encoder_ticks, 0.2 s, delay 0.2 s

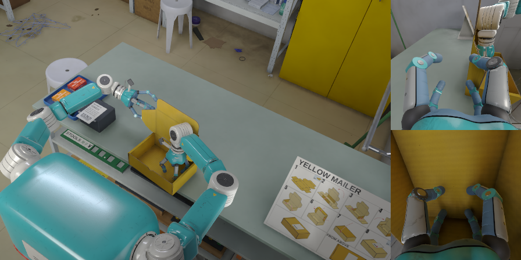R joints 82 22 -72 73 -92 89 -60, 474 -27 819, -13 2 -99, 59 -80 -9, 57, tips 0 -35 123, 35 0 123, 0 35 123, -36 0 123. L joints 52 47 -29 73 -50 64 -117, 584 176 973, 16 -97 -20, -69 -26 68, 68, tips 0 41 123, 41 0 123, 0 -41 123, -39 0 123. Torso joints 365. Base. Camera -315 -502 2072, 61 31 -73, 53 -84 9
2987,2294,1230,2881,1005,3064,1363,57,0,-35,123,35,0,123,0,35,123,-36,0,123,2636,2580,1716,2874,1482,2775,722,68,0,41,123,41,0,123,0,-41,123,-39,0,123,365,0,0,2048

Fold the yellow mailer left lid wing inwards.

2976,2288,1226,2864,1009,3061,1349,65,0,-36,123,44,0,125,0,42,125,-35,0,123,2581,2607,1705,3045,1447,2674,794,69,0,41,123,42,0,123,0,-41,124,-41,0,123,364,0,0,2048
